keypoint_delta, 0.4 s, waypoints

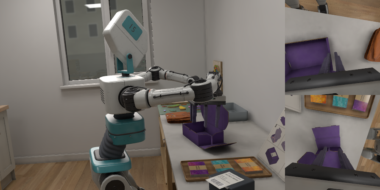R 342 427 1389, -6 100 6, -100 -6 2, 48. L 295 472 1667, -3 99 12, -23 -12 97, 17. Base. Camera 559, -1 17 99, 100 7 0

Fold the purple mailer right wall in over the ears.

R519503450462501504510495529 L501511501499500504501501496 B500500500
